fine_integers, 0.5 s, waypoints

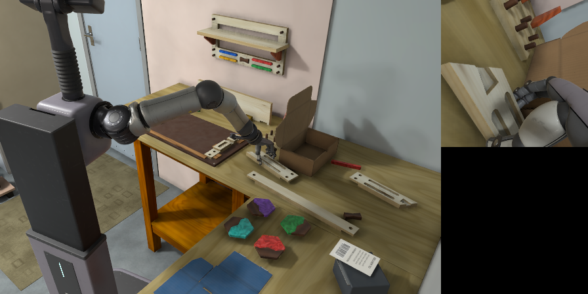R 504 -508 903, -13 -26 -96, 89 -45 0, 52, tips 13 7 105, 20 72 105, 5 72 105, -8 34 50. Base. Camera -698 -840 1728, 78 35 -53, 41 -91 1
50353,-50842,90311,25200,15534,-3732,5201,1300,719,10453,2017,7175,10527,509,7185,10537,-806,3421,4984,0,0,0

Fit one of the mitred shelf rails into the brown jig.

50193,-50110,92560,25192,15527,-3742,3704,1555,4052,9665,1886,5392,10332,453,5553,10163,-804,3522,4721,0,-1,1
